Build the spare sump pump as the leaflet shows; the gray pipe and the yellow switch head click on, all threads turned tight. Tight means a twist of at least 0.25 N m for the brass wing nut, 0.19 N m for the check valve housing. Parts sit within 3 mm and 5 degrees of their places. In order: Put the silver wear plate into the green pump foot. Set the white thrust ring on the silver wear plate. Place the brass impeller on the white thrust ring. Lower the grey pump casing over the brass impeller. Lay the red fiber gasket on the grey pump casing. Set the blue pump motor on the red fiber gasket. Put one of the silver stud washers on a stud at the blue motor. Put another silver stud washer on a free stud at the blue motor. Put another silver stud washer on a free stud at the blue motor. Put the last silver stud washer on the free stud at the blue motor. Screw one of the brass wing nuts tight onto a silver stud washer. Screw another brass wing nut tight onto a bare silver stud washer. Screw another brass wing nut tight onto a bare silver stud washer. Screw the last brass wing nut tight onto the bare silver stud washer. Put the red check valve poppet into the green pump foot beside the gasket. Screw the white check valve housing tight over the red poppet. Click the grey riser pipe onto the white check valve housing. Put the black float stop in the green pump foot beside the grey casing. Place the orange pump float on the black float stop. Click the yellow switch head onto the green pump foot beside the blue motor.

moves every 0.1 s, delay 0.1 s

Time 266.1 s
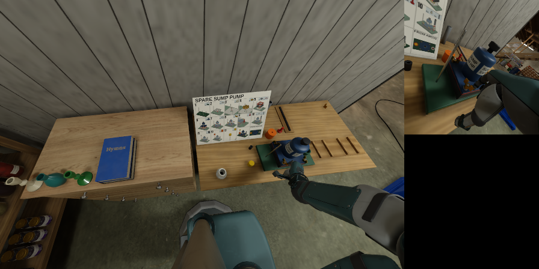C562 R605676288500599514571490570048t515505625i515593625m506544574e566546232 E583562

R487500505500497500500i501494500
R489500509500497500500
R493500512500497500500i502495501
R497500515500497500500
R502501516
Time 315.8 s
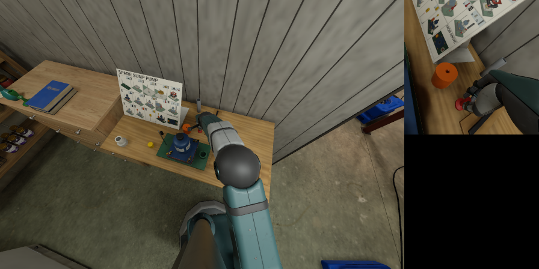C562 R496687359502600490480510597004t515535624i524556626m506554625e519578268 E583562

R500492498
R501482496
R502469488
R502461479
R502455472500499500500
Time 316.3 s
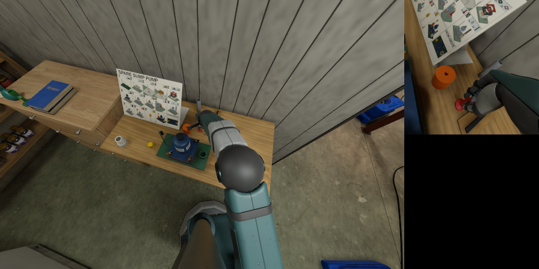C562 R497680357502600491480510597004t515535624i524556626m506554625e520572265 E583562

R503454467t502509497i499493497m500497498
R504461459499499500500t502510497m500496498
R505472451499499500500
R505487446t502510497
R506501445499499500500
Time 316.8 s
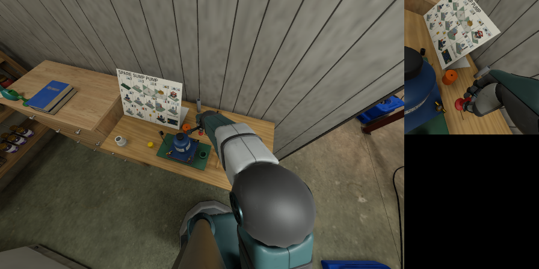C562 R499660338502600491479509597004t515536624i525556626m507554625e523551248 E583562

R505517450
R504526459499499500500t502509497i498494498m500497499
R502526472t502508498m500498499
R501520483499499499500t502507498
R501512492
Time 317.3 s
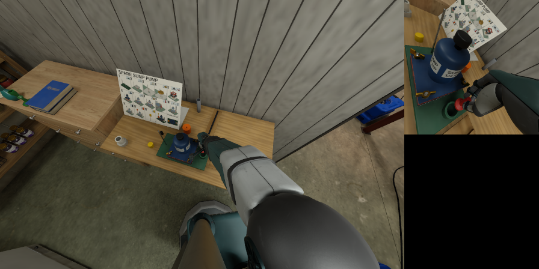C562 R501667316502600491477509597004t516536624i524556626m507554625e524544239 E583562

hold
R500500500500500500500
hold
hold
R500501500501501501500
R500502499502502502500
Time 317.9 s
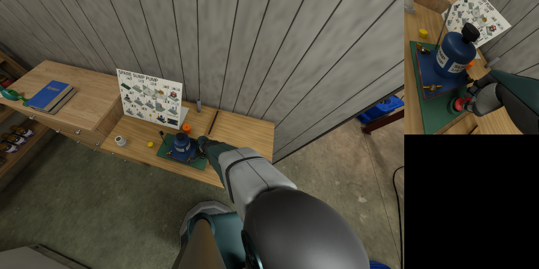C562 R501670314502599490476510597004t516536624i524556626m507554625e523545240 E583562

R501503499503502502500
R501503499503502502500
R501503499
R500504500
R500504500
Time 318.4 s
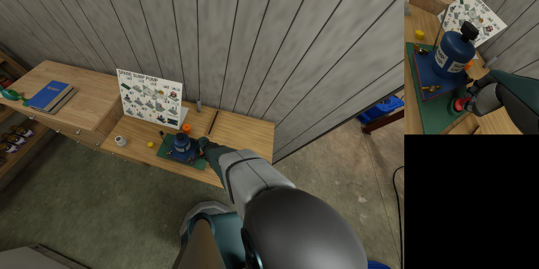C562 R501672314499600494479505598004t516536624i524556626m507554625e523545241 E583562

R500504500
R500504499
R500504499
R500504500
R500505500
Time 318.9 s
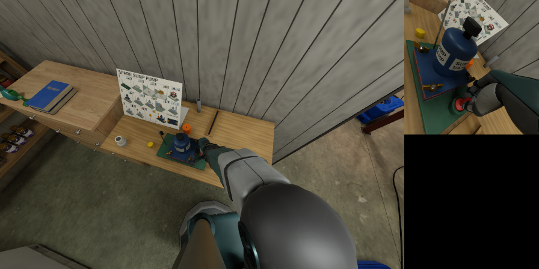C562 R501674314499600494479506598004t516536624i524556626m507554625e523546242 E583562

R500508500
R500511500
R500512500
R500511500
R500507499
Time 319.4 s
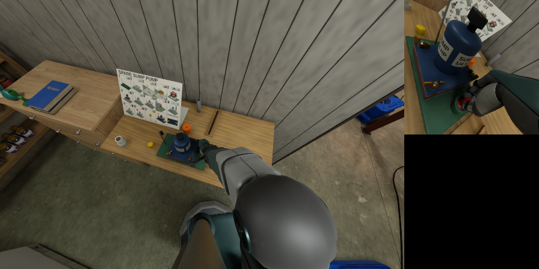C562 R501678314499600494479506598004t516536624i524556626m507554625e522549245 E583562

hold
R500500500
hold
Rt501506499i499495499m500499500
Rt500502500i500498500
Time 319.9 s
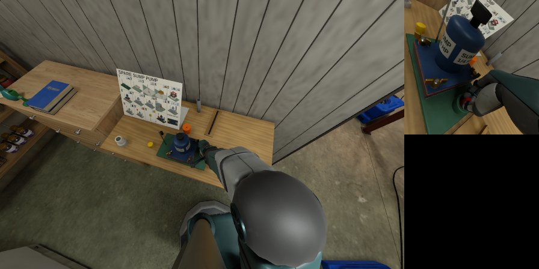C562 R501680314499600494479506598004t516536624i524556626m507554625e522550247 E583562

Rt500499500i500501500m500501500
Rt500497499i500503499m500503499
Rt500495499i500505499m500505499
Rt500492500i499510499m500511500
Rt500495500i499507500
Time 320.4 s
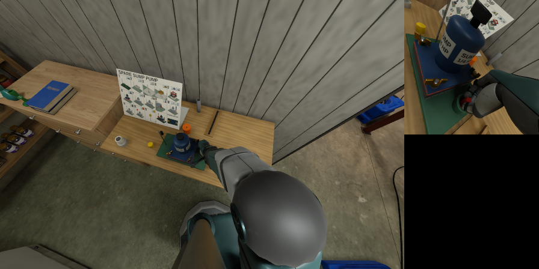C562 R501680314499600494479505598011t516532624i525559625m507557624e522550247 E583562

Rt500498500m500505501
R500499500
R500493500
R500485499t500494500i500506500m500506500
R499473497500499500500t500484500i500516500m500517500
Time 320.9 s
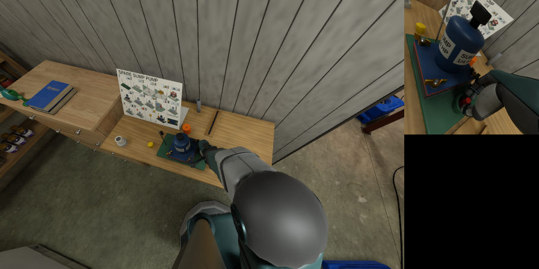C562 R501679314499600494479505598023t516528624i524566625m507566625e522549246 E583562

R498464494501499500500
R497455492501498500500
R496451490501498500500
R495450488501497500500
R495451486502497500500
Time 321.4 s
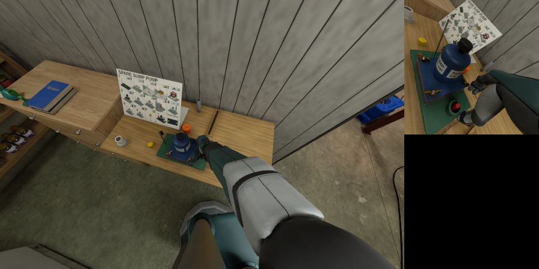C562 R500660311499600496477504597055t515512624i524582625m507582626e525539231 E583562

R495455486502497500500
R494460487502497500500
R495470490501497500500
R496480493
R498490497500499500500
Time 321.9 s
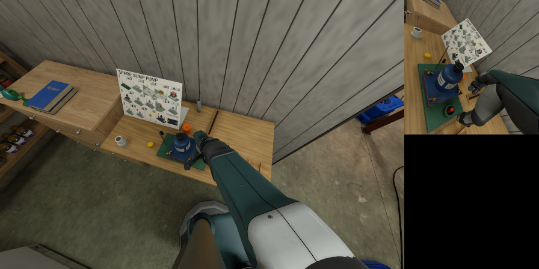C562 R498639305500600500472500596055t515512624i524582625m507583626e530532212 E583562

hold
hold
R500500500
hold
B500500492
B500500477
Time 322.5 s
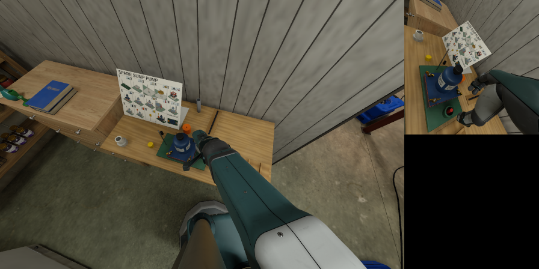C562 R497636304500600500471500596055t515512624i524582625m507583626e530531209 E583562

R501500500 B500500458
B500500444
R501500500 B500500434
R501500500500500500500 B500500428
B500500427
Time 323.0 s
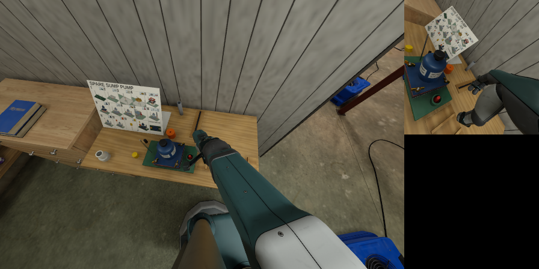C562 R498636304500600500471500596055t515512624i524582625m507583626e530531210 E583562

B500500431
B500500439
B500500451
B500500466
R499500500 B500500483
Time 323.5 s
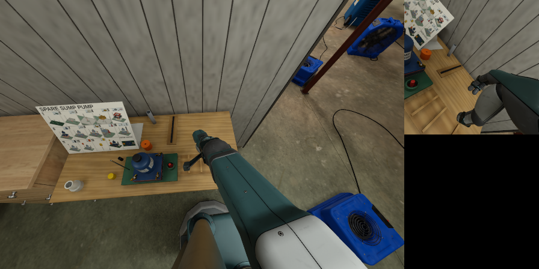C562 R498636304500600500471500596055t515512624i524582625m507583626e530531210 E583562

B497500496
R499499499 B490500502
B482500502
R498500499 B473500501
B465500501
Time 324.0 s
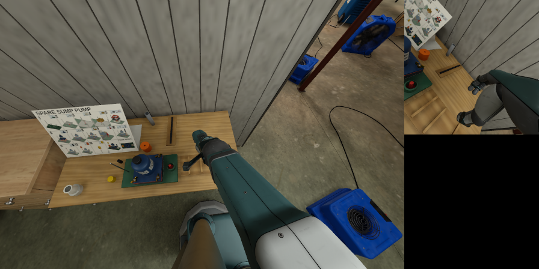C562 R497636304500600500471500596055t515512624i524582625m507583626e531531209 E583562

B457500500
B450500500
B444500500
B438500501
B434500501
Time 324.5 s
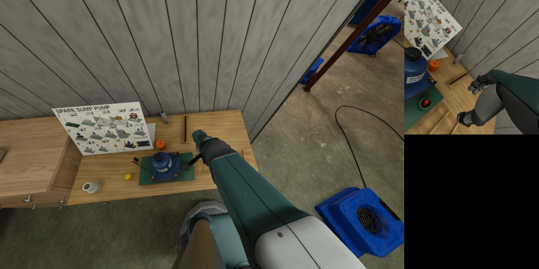C562 R497636304500600500471500596055t515512624i524582625m507583626e533531210 E583562

B430500501
B428500501
B426500501
B425500501
B425500501
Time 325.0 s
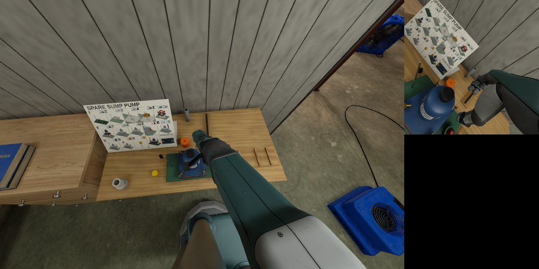C562 R497636304500600500471500596055t515512624i524582625m507583626e534531210 E583562

B426500501
B429500501
B433500501
B437500501
B442500501
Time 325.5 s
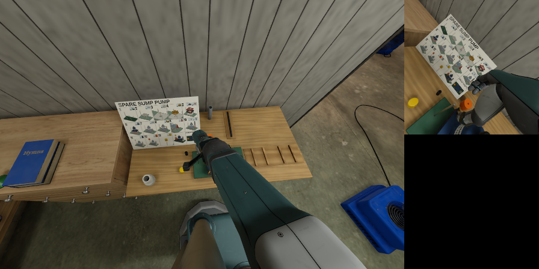C562 R497636304500600500471500596055t515512624i524582625m507583626e533531210 E583562

B447500501
B454500500
B462500500
B470500500
B478500500
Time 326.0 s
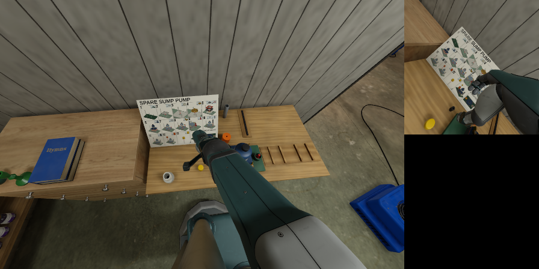C562 R498636304500600500471500596055t515512624i524582625m507583626e532531210 E583562

B486500500
B494500501
B499500510
B501500524
R499500500 B500500542
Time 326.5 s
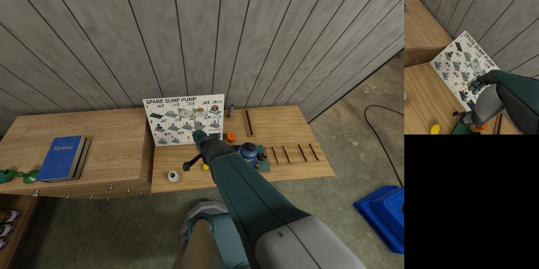C562 R497636304500600500471500596055t515512624i524582625m507583626e530531209 E583562

B500500556
B500500566
B500500572
R500499499 B500500573
B500500571
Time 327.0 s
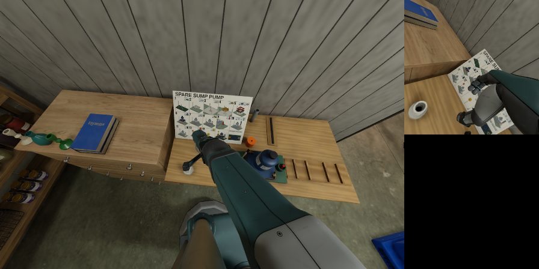C562 R497636304500600500471500596055t515512624i524582625m507583626e530531209 E583562

R499500500 B500500563
B500500552
R501500500 B500500538
B500500521
hold
